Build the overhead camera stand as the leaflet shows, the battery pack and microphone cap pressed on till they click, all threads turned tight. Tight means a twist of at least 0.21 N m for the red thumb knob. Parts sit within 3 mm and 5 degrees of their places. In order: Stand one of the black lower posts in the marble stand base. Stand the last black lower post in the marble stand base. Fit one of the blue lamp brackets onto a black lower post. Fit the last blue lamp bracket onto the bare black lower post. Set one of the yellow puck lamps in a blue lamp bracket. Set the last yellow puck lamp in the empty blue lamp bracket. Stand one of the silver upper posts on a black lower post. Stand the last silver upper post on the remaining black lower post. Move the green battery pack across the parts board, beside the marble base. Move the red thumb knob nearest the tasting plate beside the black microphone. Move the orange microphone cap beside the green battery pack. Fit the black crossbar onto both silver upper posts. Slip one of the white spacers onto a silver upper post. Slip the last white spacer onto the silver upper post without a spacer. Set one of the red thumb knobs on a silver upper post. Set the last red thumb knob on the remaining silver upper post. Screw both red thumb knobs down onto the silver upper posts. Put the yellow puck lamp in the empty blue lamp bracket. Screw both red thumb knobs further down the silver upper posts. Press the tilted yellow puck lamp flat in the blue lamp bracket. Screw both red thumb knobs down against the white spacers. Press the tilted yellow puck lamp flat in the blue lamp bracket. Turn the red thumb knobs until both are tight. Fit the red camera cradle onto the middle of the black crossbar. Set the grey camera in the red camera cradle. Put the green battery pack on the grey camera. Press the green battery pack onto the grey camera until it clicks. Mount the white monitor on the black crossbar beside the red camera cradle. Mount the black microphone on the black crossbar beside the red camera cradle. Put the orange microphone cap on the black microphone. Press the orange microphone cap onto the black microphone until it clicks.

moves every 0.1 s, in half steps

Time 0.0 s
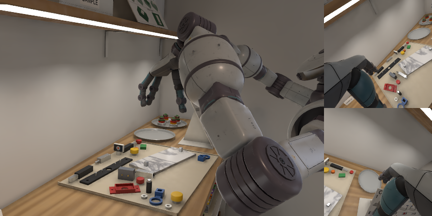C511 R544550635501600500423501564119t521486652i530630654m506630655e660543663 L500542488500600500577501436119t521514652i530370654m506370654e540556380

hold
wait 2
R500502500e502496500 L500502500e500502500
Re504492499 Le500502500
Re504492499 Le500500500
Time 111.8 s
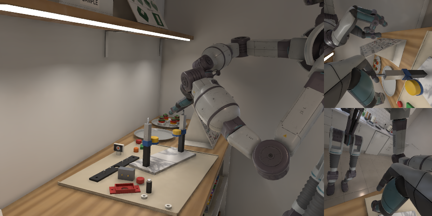C511 R569574616501600501544500410017t522532653i523584654m509554592e619493723 L515573608442572536449502414022t522471653i523413654m509446589e591587493

L432558526491470474500t500509500i499492500m500500503
L432564526492470474500m500499502e478502563
L430570526492470474500e482502566
L432578526491470474500t500501500i500499500
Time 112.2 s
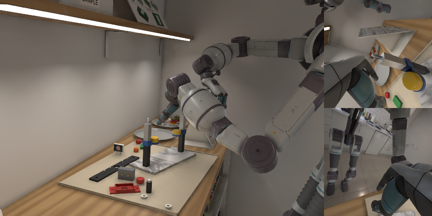C511 R569574615501600501544500410017t522532653i523584654m509554592e619493723 L500586612451585520469505405034t522480653i522405654m509445592e585587506

L430576528490470476500
L432576526492472476500
L437570523492474478500
L443562520493476481500
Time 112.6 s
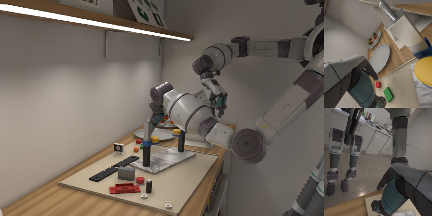C511 R569574615501600501544500410017t522532653i523584654m509554592e619493723 L486602617465594506490503401035t522480653i522404654m509445593e579584519

L456548516495482485500
L472534511496488491500
L485516503498494498500
hold
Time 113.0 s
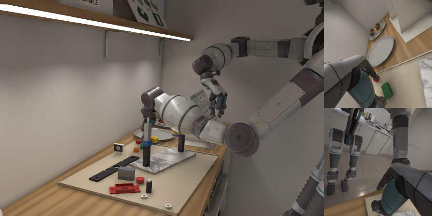C511 R569574616501600501544500410017t522532653i523584654m509554592e619493723 L480610619473596500499500400035t522480653i522404654m509445593e576581526

hold
L500500500
L500504500
L500512500
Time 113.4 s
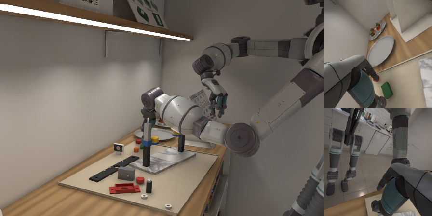C511 R569574615501600501544500410017t522532653i523584654m509554592e619493723 L480610619473596500500500400035t522480653i522404654m509445593e576582526

L500522500
L500530500
L500534500500498500500t500498500i500501500
L500530500t500495500i500504500
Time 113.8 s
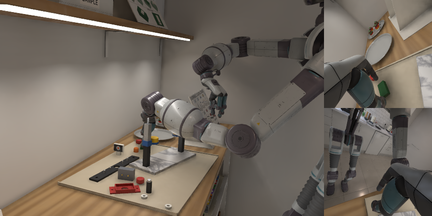C511 R569574615501600501544500410017t522532653i523584654m509554592e619493723 L480615619473596500500500400035t522480653i522405654m509445593e577583526

L500524500t500495500
L500512500t500495500i501504500
L500504500t500496500i501504500
Lt500496500i501504500
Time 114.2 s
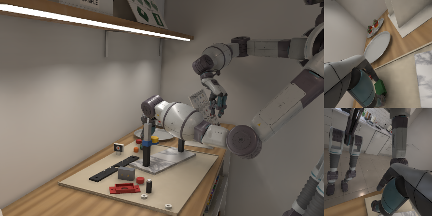C511 R569574615501600501544500410017t522532653i523584654m509554592e619493723 L480619619473596500500500400027t522474653i522409654m509445593e578584526

Lt500496500i500504500
Lt500501500i500504500
L500498500t500497499
L498488500t501492499i501507499m500500497
L498474500t501487498i501510498m500501496
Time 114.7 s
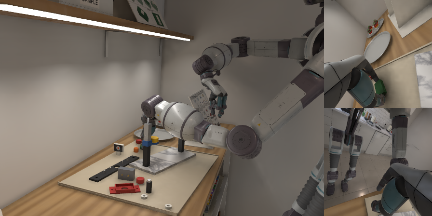C511 R569574615501600501544500410017t522532653i523584654m509554592e619493723 L480618619473596500500500400024t522473653i522412655m509445592e578584526

L498462500m500500496
L500464500m500500496
L502478500t500494499i501506499m500500496
Lt500495499i501505499m500500496e501500506
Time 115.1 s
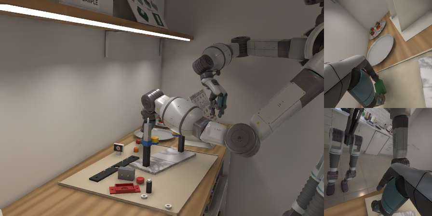C511 R569574615501600501544500410017t522532653i523584654m509554592e619493723 L480611619473596500500500400023t522472653i522412655m509445586e576582526

Lm500500496
Lm500500497
L501500496t500493499i500507499m500499497
L505496485t501492499i501508499
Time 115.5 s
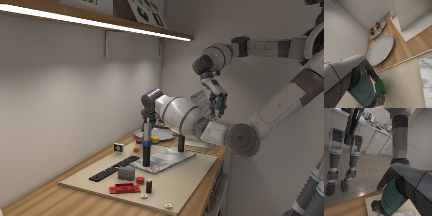C511 R569574616501600501544500410017t522532653i523584654m509554592e619493723 L480611619473596500500500400024t521472653i522412655m509445582e577582526

L510490467t500490499i501509499m500499498
L518482444t500492499i501508499m500500498
L526474425t500495499i501505499m500500499
L531468408t501494499i501506499
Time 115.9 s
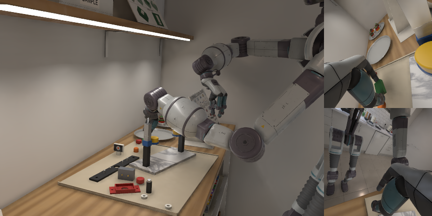C511 R569574616501600501544500410017t522532653i523584654m509554592e619493723 L483608609472596500500500400024t521472653i522412655m509444580e580584517

L536466401t501493499i501508499
L543464400t501491498i501509498
L550462403t501490498i501510498e537510417
L563460412500502498500t501489498i501511498m500500499e544510423
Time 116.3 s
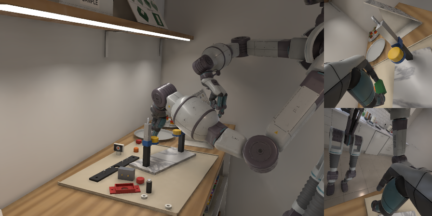C511 R569574615501600501544500410017t522532653i523584654m509554592e619493723 L492600588472596500500501400023t521472653i522412655m509444580e587586499

L575462422t501488498i502512498
L586460438
L596462450
L604464464500500498500e557512445
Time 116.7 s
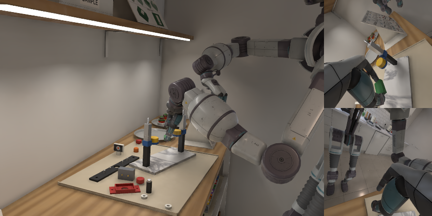C511 R569574615501600501544500410017t522532653i523584654m509554592e619493723 L510592575472596501499501400023t521472653i523413655m509444579e598588483

L607472473e562514452
L606500478e571516454
L597530481e583518456
L578570486500500498500e590522465
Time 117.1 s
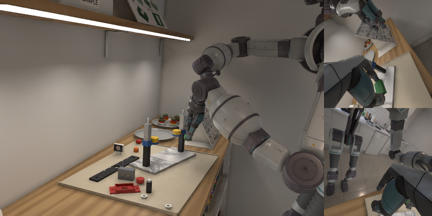C511 R569574616501600501544500410017t522532653i523584654m509554592e619492723 L532591570472596501499501400023t521472653i523413655m509444579e613591473

L550594491e586522475
L527602495t501489498i501509498e569518488
L510592500t501493499i500506499e551514497
L504572501t501492499i500507499e535510500
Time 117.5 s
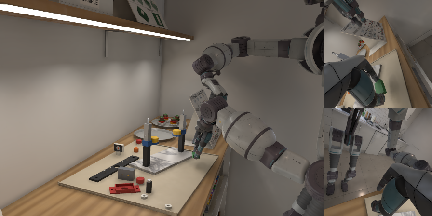C511 R569574615501600501544500410017t522532653i523584654m509554592e619492723 L539611569472596502499502400023t521472653i523412655m509444579e628595470

L502548500t501491498i501509498e522506502
L502522500t501489498i502510498
L500506500t501493499i501507499
Lt500495499i500505499m500500501
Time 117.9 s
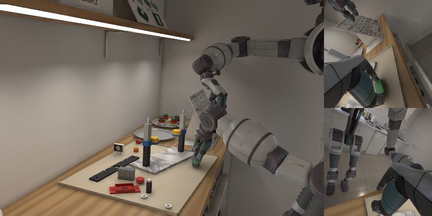C511 R569574615501600501544500410017t522532653i523584654m509554592e619492723 L540617569472596502499502400023t522472653i523412655m509444579e631596470

L500500500m500500502
L500500500
L500502500m500500502
L500504500
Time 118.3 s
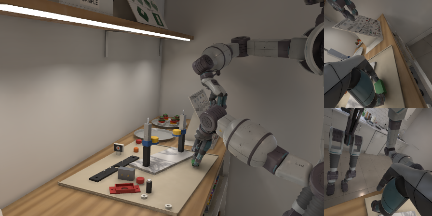C511 R569574615501600501544500410017t522532653i523584654m509554592e619492723 L540618569472596502499502400024t521472653i522412655m509444581e631596470

L500506500t501493499i501506499
L500506500t501495499i501505499
L500504500t500498500i500502500
L500504500t500501500i500499500
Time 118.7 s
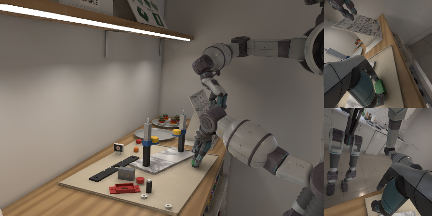C511 R569574615501600501544500410017t522532653i523584654m509554592e619492723 L540619569472596502499502400025t522473653i522411655m509444581e631596470

hold
Lt500501500i500499500
Lt500502500i500499500
L500498500t500504500i499497500
L500486500t500508500i499495500m500501503
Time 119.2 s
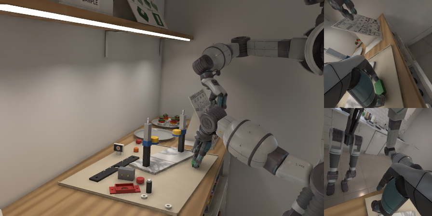C511 R569574615501600501544500410017t522532653i523584654m509554592e619493723 L540619569473596502499501400029t521476653i522408655m509444582e631596471

L498468500t500506500m500501506
L498442498t500503500m500500507
L498420500t500496500i500503500m499500508e464490499
L489404504500498498500t500497500i500502500e447490511
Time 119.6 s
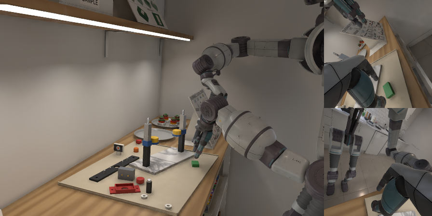C511 R569574615501600501544500410017t522532653i523584654m509554592e619492723 L539605569472596502499502400032t521478653i521407655m508445591e627594470

L478400508501494494500t501494500i501505500m500500502e431488522
L450408517502488488500t500499500i500502500m500500501e411486541
L424432527503482482500m500500501e402488559
L402462535504478478500t500496499i500505499m500500499e406490572
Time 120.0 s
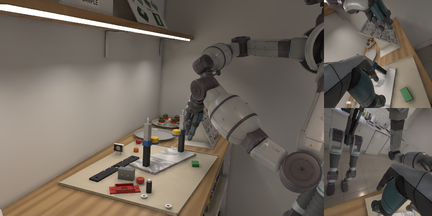C511 R569574615501600501544500410017t522532653i523584654m509554592e619492723 L528588573481598501510503401028t521476653i522409655m508446592e609592478

L394488538504476478500t500499500i500501500m500500501e415490576
L393506540504474478500t500498500i500502500m500500501e427490578
L395518542506474479500t500495499i501506499m500500499
L398522549506472479500t500500501i500499500m500500501
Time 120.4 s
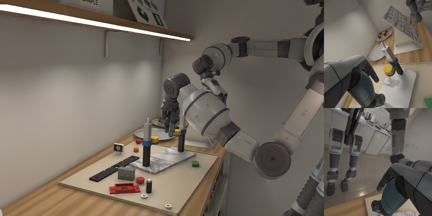C511 R569574615501600501544500410017t522532653i523584654m509554592e619493723 L506589581499600503529503404021t522471652i523414654m509446592e593589494

L403524556508472479500t500501500i500498500m500500501
L413526567510472479500
L421528575510472479500t500501500
L432526585512472480500
